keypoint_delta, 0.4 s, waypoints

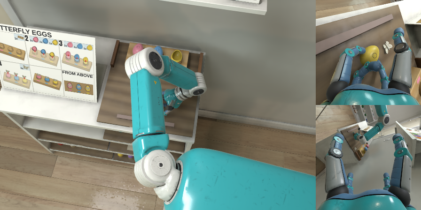R 551 839 424, -94 29 16, 4 -38 92, 126, tips 0 -73 123, 72 0 123, 0 72 123, -72 0 123. L 14 1195 503, -69 71 -16, -69 -71 -14, 44, tips 0 75 123, 18 0 124, 0 17 79, -33 0 126. Base. Camera 1221, 1 92 40, 100 -1 0

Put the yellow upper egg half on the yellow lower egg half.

R500500500 L499483501497497499503503500i500500499m500500500r505500499 B500500500
